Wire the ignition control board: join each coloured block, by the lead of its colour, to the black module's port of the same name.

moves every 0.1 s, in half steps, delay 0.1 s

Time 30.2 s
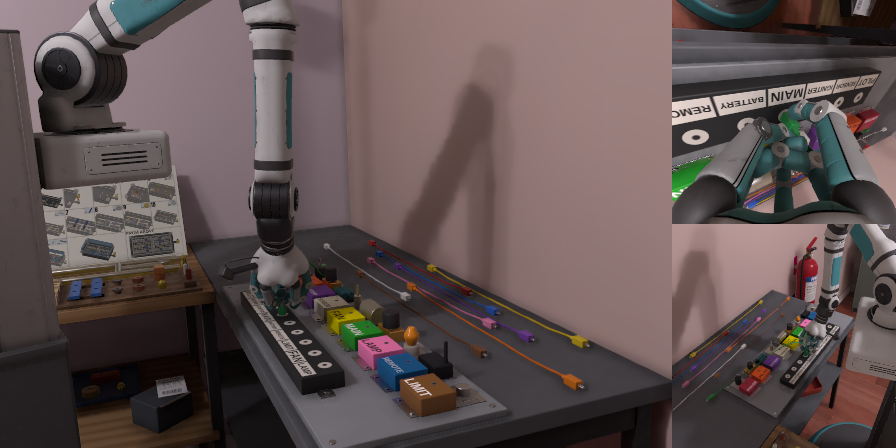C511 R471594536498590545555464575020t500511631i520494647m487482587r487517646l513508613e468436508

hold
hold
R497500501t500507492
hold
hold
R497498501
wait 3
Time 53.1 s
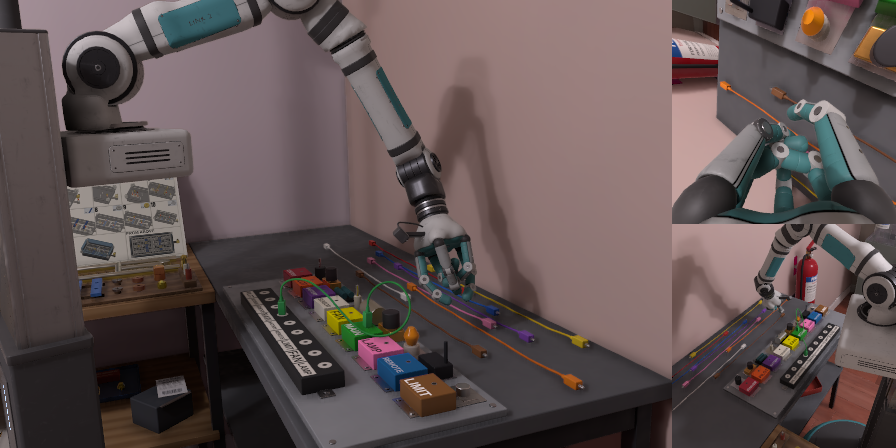C511 R551588517519585451531543585020t500511631i519493647m487482587r488516646l513508612e483450538

hold
Rt500507492
hold
hold
R503510486494502498500
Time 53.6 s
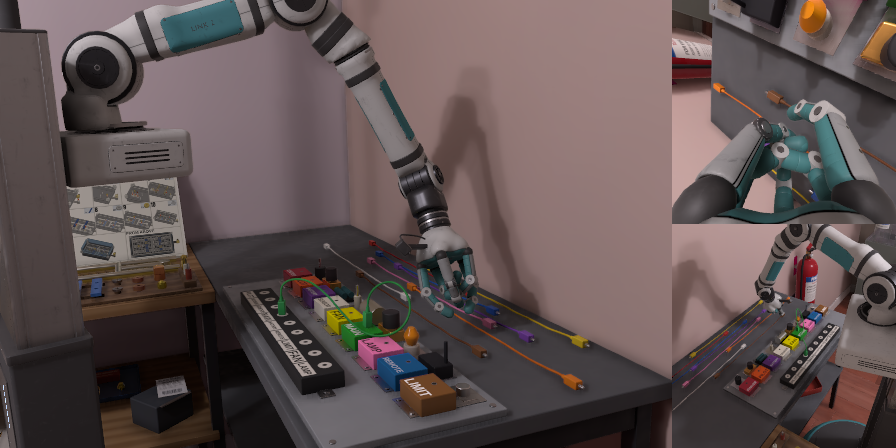C511 R552592516519585451531543585020t500511631i519493647m487482587r488516646l513508612e484454538

R509520473486504497500
R513534462479506494500t500507492
R515540457474506490500
R511544461478504491500
R509538473485502494500
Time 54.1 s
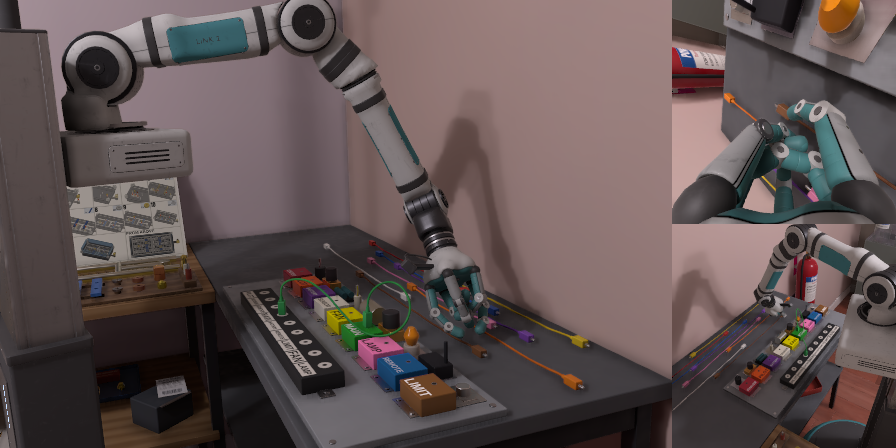C511 R555600507521575437536554576020t500511631i519493647m487482587r488516646l513508612e487465538

R504526484
R501516492
R500506496t500507492
hold
Ri501501500r501501501
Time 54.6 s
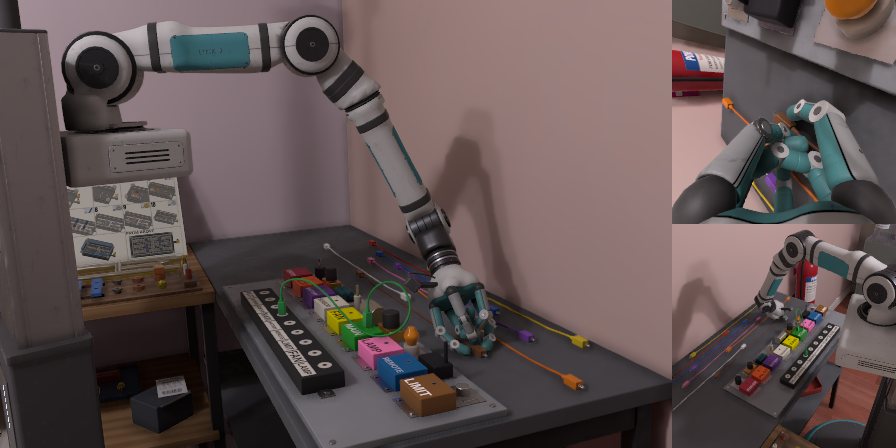C511 R556606504521572434538557573019t500511631i519493646m487482587r488516646l513508612e489475538

hold
Ri490505500r507492500
Ri483506493r504495501
Ri482507490r512485490
Ri486505490r514482486
